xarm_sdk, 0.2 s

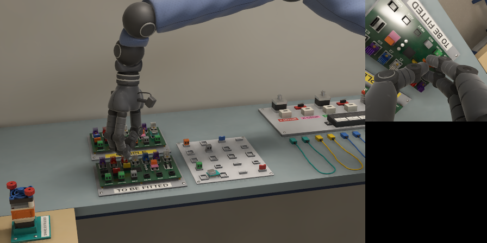R 900 74 79, -3 19 -98, 5 98 19, 0, tips 0 -6 174, 15 8 177, -15 2 175. Base. Camera 6 1234 774, 48 -78 -39, -85 -52 -1
arm.set_servo_cartesian([900.2, 74.0, 78.9, 169.1, -2.2, 177.7])
arm.set_gripper_position(0)
arm.move_thumb(0.0, -6.2, 174.3)
arm.move_index(15.2, 8.5, 177.4)
arm.move_middle(-15.2, 1.9, 174.7)
base.move(0.0, 0.0, 0.0)

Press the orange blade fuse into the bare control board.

arm.set_servo_cartesian([930.7, 102.6, 69.4, 168.5, -1.8, 176.8])
arm.move_thumb(0.0, 19.1, 158.4)
arm.move_index(15.2, -18.3, 163.4)
arm.move_middle(-15.2, -15.0, 165.2)
